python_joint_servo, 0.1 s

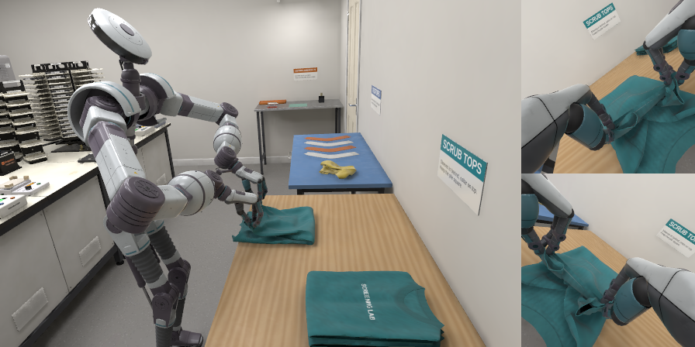R joints 68 53 -100 131 2 -68 88, 500 -95 91, 20 5 -98, 96 21 20, 0, tips 18 44 153, 30 61 154, 3 61 154. L joints 69 54 -101 132 1 -67 89, 499 104 96, 20 -5 -98, -96 20 -21, 0, tips 20 -46 153, 30 -65 155, 5 -56 152. Torso joints 558. Base. Camera 717 -1339 763, -13 93 -35, 99 11 -7
right.servo_j([1.179, 0.926, -1.741, 2.291, 0.028, -1.190, 1.530])
right.gripper.move(0.000)
right.move_thumb(0.018, 0.044, 0.153)
right.move_index(0.030, 0.061, 0.154)
right.move_middle(0.003, 0.061, 0.154)
left.servo_j([1.203, 0.949, -1.763, 2.304, 0.022, -1.175, 1.546])
left.gripper.move(0.000)
left.move_thumb(0.020, -0.046, 0.153)
left.move_index(0.030, -0.065, 0.155)
left.move_middle(0.005, -0.056, 0.152)
torso.move(0.558)
base.move(0.000, 0.000, 0.000)

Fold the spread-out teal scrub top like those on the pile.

right.servo_j([1.160, 0.929, -1.760, 2.298, -0.012, -1.196, 1.550])
right.move_thumb(0.026, 0.082, 0.137)
right.move_index(0.028, 0.037, 0.142)
right.move_middle(0.007, 0.050, 0.148)
left.servo_j([1.173, 0.951, -1.772, 2.308, -0.020, -1.182, 1.559])
left.move_thumb(0.026, -0.083, 0.136)
left.move_index(0.028, -0.039, 0.142)
left.move_middle(0.007, -0.049, 0.147)
